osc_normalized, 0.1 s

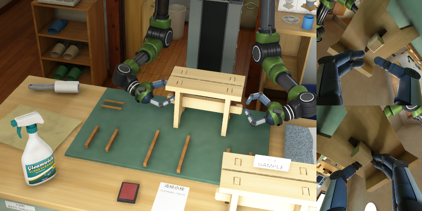R 499 -76 125, 0 99 13, -79 -8 61, 20, tips 0 -19 145, 12 18 147, -12 19 147. L 503 206 123, -1 -99 14, 79 -9 -61, 19, tips 0 19 129, 12 -18 130, -12 -18 130. Base. Camera 1877 193 1058, -79 -19 -58, -24 97 2

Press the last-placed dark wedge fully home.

[-0.003, -0.068, -0.001, 0.000, 0.000, 0.000, 0.69, 0.000, 0.000, 0.000, 0.000, 0.000, 0.000, 0.000, 0.000, 0.000, 0.000, 0.000, 0.000, 0.000, 0.000, 0.000, 0.69, 0.000, 0.000, 0.000, 0.000, 0.000, 0.000, 0.000, 0.000, 0.000, 0.000, 0.000, 0.000]
